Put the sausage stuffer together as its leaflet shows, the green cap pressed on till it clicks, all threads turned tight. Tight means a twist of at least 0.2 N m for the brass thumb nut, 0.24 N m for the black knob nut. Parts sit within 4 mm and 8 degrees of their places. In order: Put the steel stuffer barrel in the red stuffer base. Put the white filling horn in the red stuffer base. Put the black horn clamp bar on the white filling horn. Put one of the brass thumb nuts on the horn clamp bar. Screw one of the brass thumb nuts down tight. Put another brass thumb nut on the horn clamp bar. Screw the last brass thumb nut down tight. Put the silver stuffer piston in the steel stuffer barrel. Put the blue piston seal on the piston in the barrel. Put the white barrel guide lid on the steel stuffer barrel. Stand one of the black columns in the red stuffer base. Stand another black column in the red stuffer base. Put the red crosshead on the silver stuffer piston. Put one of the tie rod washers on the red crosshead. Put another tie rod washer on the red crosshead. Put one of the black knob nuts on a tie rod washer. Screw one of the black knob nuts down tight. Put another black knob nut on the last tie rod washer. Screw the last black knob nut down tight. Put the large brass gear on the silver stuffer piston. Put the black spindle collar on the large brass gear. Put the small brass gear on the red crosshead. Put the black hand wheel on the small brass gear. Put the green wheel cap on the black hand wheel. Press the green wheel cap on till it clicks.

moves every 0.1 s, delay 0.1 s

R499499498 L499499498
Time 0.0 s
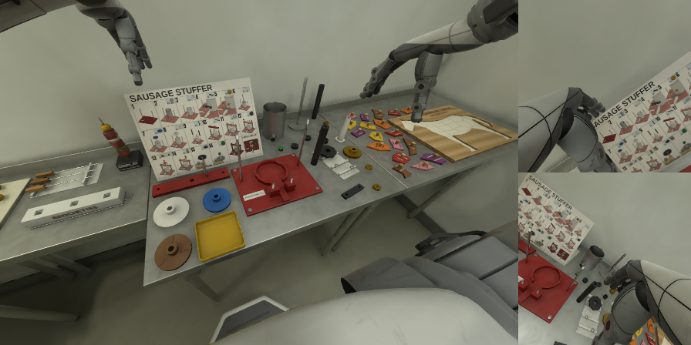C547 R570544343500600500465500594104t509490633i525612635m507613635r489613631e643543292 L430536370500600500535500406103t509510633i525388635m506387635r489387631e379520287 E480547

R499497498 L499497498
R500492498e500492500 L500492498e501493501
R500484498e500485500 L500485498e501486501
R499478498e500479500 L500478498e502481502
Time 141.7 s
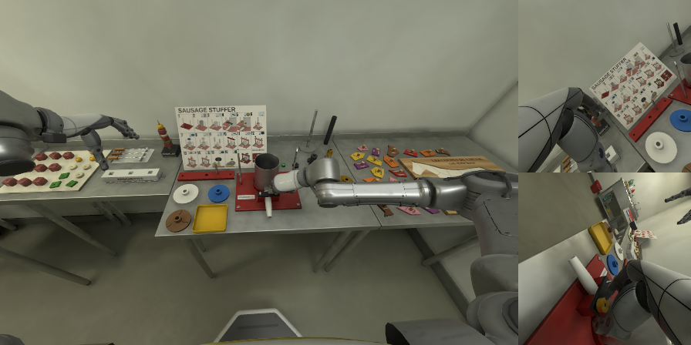C546 R522640362495588547400499493019t515528634i515579636m507547580r489543571e628577307 L400580352504598517480518404103t509510633i525388635m506387635r489387631e350527243 E497546

R505501504t499496500i505469490
R498501494
R494500489i504472490
R494500487i504475491
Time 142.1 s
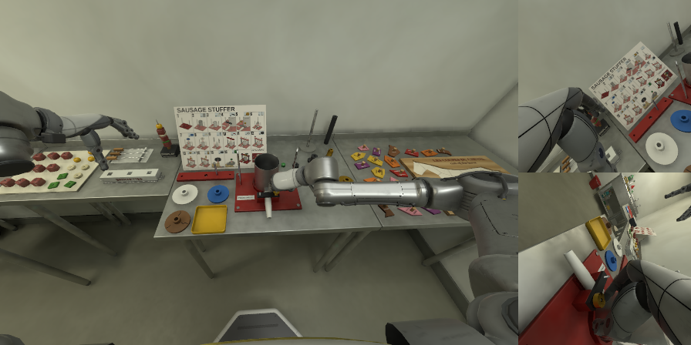C546 R519640361497588547400499495018t514524634i516571634m507547580r489543571e625579306 L400580351504598517480517404103t509510633i525388635m506387635r489387631e349526240 E497546

R496499490i503479492
R499500494i503482493
Ri502487495
Ri500493497
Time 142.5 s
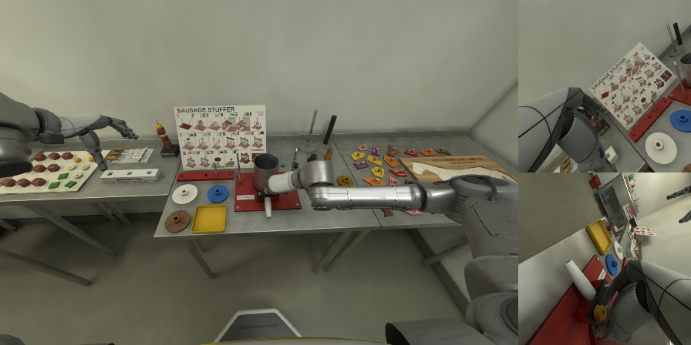C546 R517640359497588547400499495014t514524634i518562631m507547580r489543571e624581307 L399580351504598517480518404103t509510633i525388635m506387635r489387631e349526241 E497546

Ri500496499
Ri499499500
R503500500500501500500t501504500i499504502
R500500498500507499500i499507503
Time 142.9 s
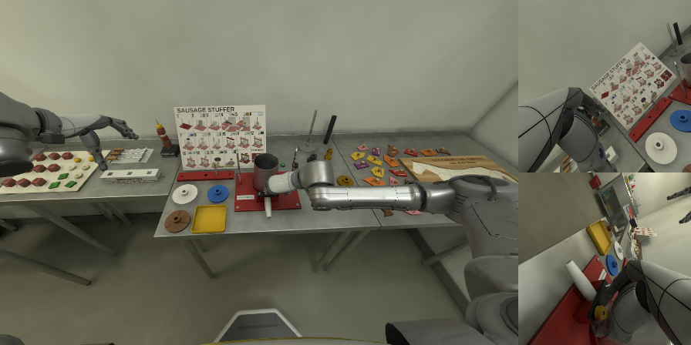C546 R517640359497588547400499495015t514524634i517563632m507547580r489543571e624581307 L399580351504598517480517404103t509510633i525388635m506387635r489387631e349526241 E497546

R498500497500514499500i499508503
R498499496501517500500i499507502
R499499495501517500500
R500499496501511500500
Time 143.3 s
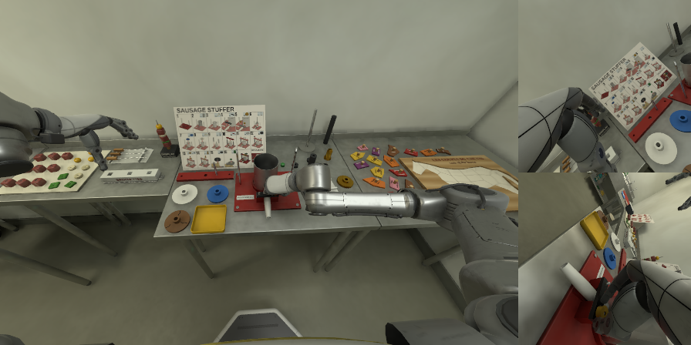C546 R516641358507588546401500515015t515528634i516572636m507547581r489543571e620592304 L399580351504598517480517404103t509510633i525388635m506387635r489387631e349526240 E497546

hold
hold
R506500498500500500500
R511499497
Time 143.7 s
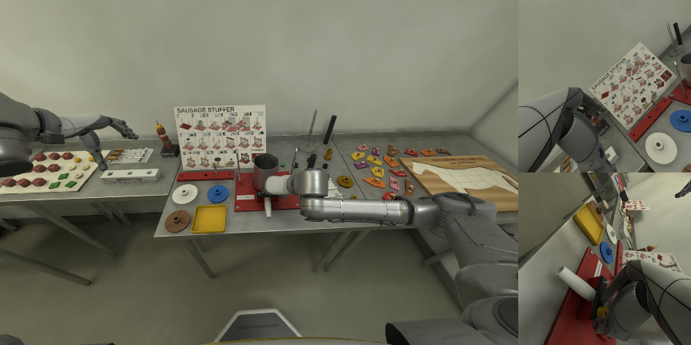C546 R517641358510588546402500521016t515528634i516573636m507547581r489543571e620593303 L399580351504598517480517404103t509510633i525388635m506387635r489387631e349526241 E497546

R512499497
R510499498
R508500499i500496499e506493499
R508500500i501493499e505493500
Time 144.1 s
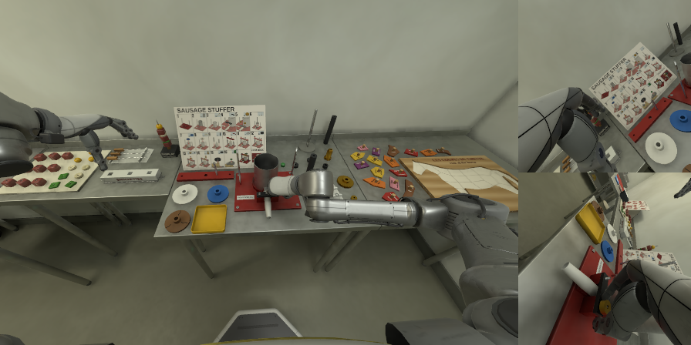C546 R521640357510588546402500521019t515528634i516580636m507547581r489543571e624591302 L399580351504598517480517404103t509510633i525388635m506387635r489387631e349526241 E497546

R507500502i501490498e503496500
R507500503i501488498
R506500504i501486497
R506500505i500484497
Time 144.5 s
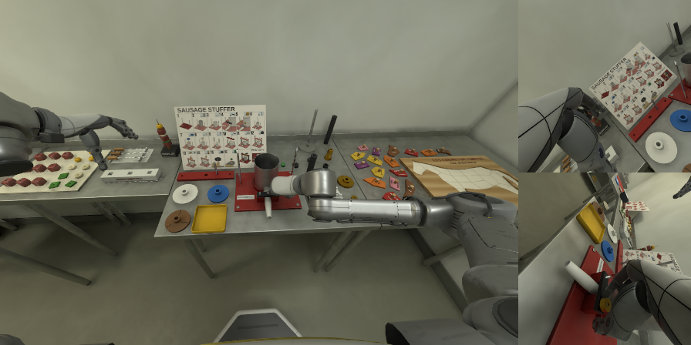C546 R522640357509588546402499520020t515528634i517582636m507547581r489543571e625590302 L399580351504598517480517404103t509510633i525388635m506387635r489387631e349526241 E497546

R506500505i500482497
R506500505i500480497
R507500505i500479496
Ri500478496
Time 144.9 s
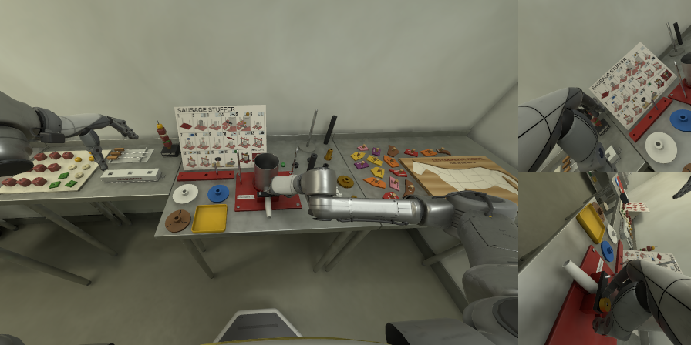C546 R522640358509588546402499520020t515528634i517581636m507547580r489543571e625589302 L400580351504598517480518404103t509510633i525388635m506387635r489387631e349526241 E497546

Ri501477495
Ri501476495
Ri501475494
R508500506i501474494
R509500507i502473493
R510500508i502472493
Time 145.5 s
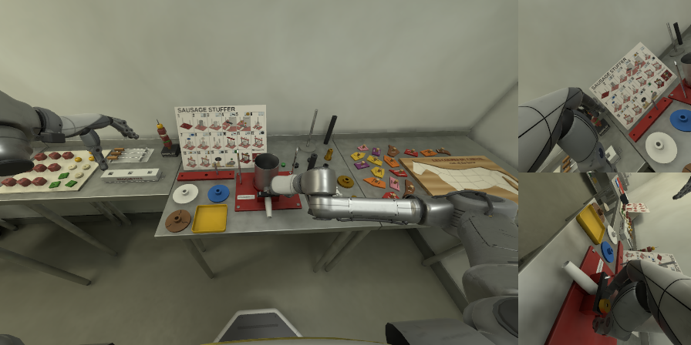C546 R522640358508589546402499519019t515528634i516579636m507547580r489543571e625589303 L400580352504598517480518404103t509510633i525388635m506387635r489387631e350526242 E497546

R510500509i502471492
Ri503470492
Ri503470491
Ri503470491
Ri503469491
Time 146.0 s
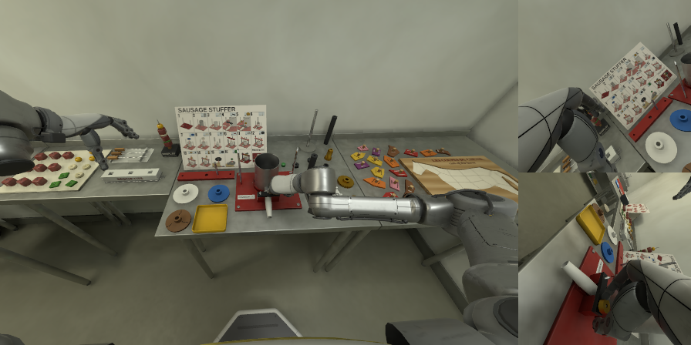C546 R521640358508589546402499518018t515528634i516577636m507547580r489543571e625589303 L400580352504598517480518404103t509510633i525388635m506387635r489387631e350526242 E497546

Ri503469490
R512500509i504468490
R513500510
R513500511
R513501512
Ri503468489
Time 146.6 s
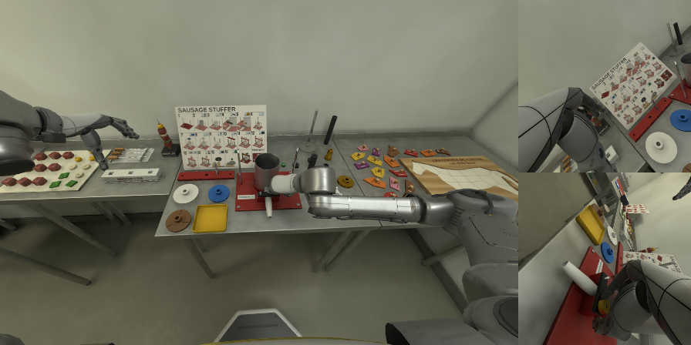C546 R521640359507589545402499518018t515528634i517577636m507547580r489543571e626589303 L400580352504598517480518404103t509510633i525388635m506387635r489387631e350527242 E497546

Ri503468489
hold
hold
hold
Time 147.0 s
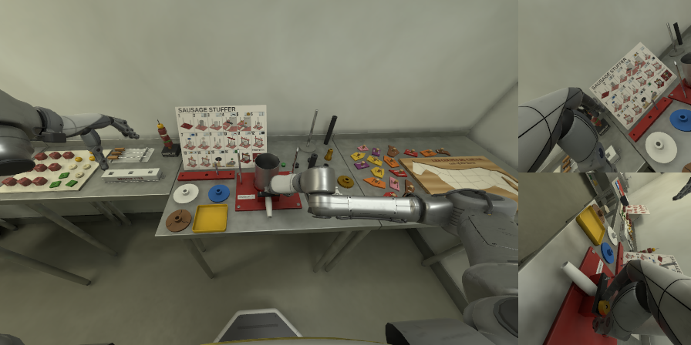C546 R521640359507589545402499518017t515528634i516576635m507547580r489543571e626589304 L400580352504598517480518404103t509510633i525388635m506387635r489387631e350527243 E497546

hold
R515500512
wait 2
R508500509t500496500i504473491
R502500506
R498500504i503475492
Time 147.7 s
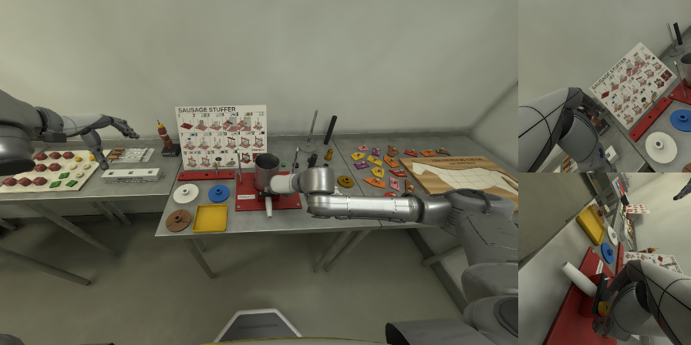C546 R519641359508589546402499519018t514525634i516570634m507547580r489543571e623590304 L400580352504598517480517404103t509510633i525388635m506387635r489387631e349527242 E497546

R497499501i503479493
R498498499i502483494
R500498498i501488496
Ri500492497
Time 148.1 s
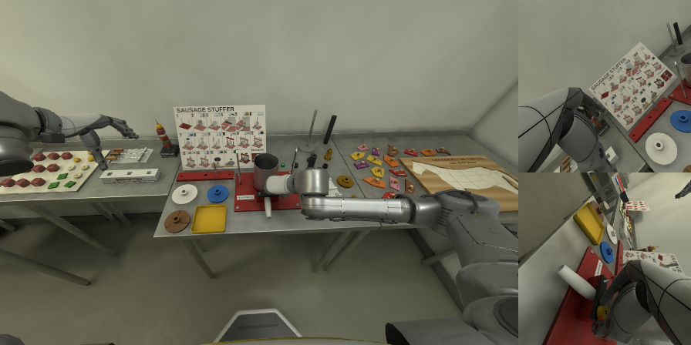C546 R517640358510588546402500521015t514524634i517563632m507547580r489543571e620592304 L400580351504598517480517404103t509510633i525388635m506387635r489387631e349526241 E497546

R502499499i500495499
Ri499498499
Ri499501500
Ri498503501
Ri498505501
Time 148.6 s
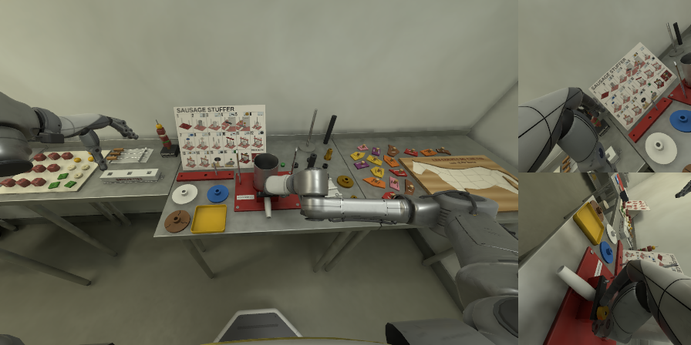C546 R517640358510588546402500521016t514524634i517565633m507547581r489543571e620592304 L399580351504598517480517404103t509510633i525388635m506387635r489387631e349526241 E497546

Rt500503500i498504502
R501499499t501504500i499505502
Ri499505501
R501499498i500504500
hold
